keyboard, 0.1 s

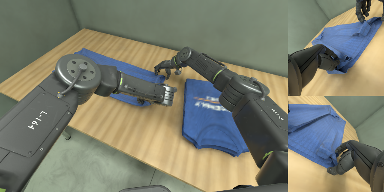R 101 537 569, -7 100 5, -84 -9 53, 54, tips 13 8 104, 17 74 105, 4 77 105, -11 71 102, -23 72 92. L 12 550 409, -3 99 14, 68 12 -72, 0, tips 16 -43 101, 18 -53 107, 3 -41 103, -11 -40 103, -24 -43 92. Base. Head -6 52. Camera 577, 0 79 62, 100 0 0

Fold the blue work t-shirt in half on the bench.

R> x4
